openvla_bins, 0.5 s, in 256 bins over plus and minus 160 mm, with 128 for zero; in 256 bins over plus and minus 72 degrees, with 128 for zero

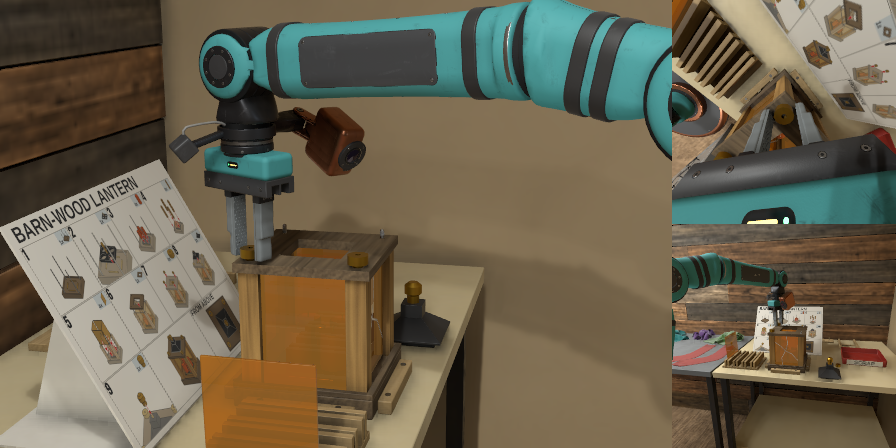R -105 29 1181, 1 97 24, -74 -16 66, 33. Camera 518, -2 -97 -24

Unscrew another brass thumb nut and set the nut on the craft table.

128 128 128 129 206 147 77
